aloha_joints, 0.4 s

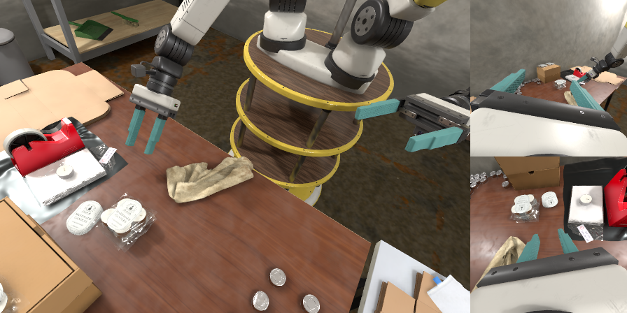R joints -27 56 -45 113 130 39 51, 722 -169 89, 66 14 -74, 22 -98 0, 46. L joints 48 23 -5 135 90 82 0, 515 292 316, 82 -57 -7, -57 -78 -26, 110. Camera 974 244 586, -59 -31 -75, -59 80 13
[0.832, 0.410, -0.094, 2.349, 1.579, 1.436, -0.008, 1.00, -0.468, 0.970, -0.789, 1.972, 2.268, 0.685, 0.895, 0.42]

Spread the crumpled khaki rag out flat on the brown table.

[0.832, 0.410, -0.094, 2.349, 1.579, 1.435, -0.008, 1.00, -0.553, 0.956, -0.807, 2.163, 2.255, 0.874, 0.688, 0.42]
